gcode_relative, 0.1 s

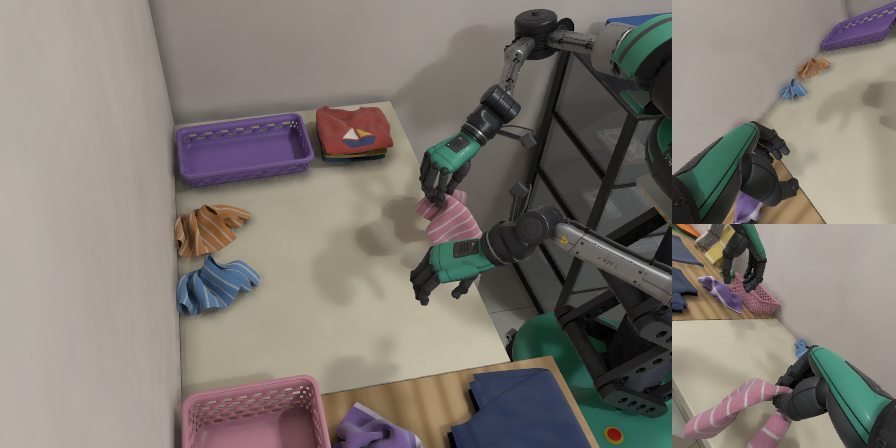R 525 -132 901, 25 13 -96, 88 39 28, 0, tips 14 34 125, 20 49 125, 3 49 126, -12 47 122, -28 49 110. L 608 122 935, 9 -4 -100, -93 35 -9, 36, tips 15 -22 124, 21 -72 125, 4 -72 125, -13 -73 122, -28 -75 109. Base. Camera 926 780 1772, -15 -70 -69, -98 20 0

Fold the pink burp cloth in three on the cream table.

T1 G91 G1 X0.6 Y1.0 Z2.6 A0.3 B-1.2 C2.2 S0.0
T1 M100 (index) 0.0 0.9 0.0
T2 G91 G1 X0.4 Y1.6 Z1.1 A0.0 B0.0 C0.0 S35.3
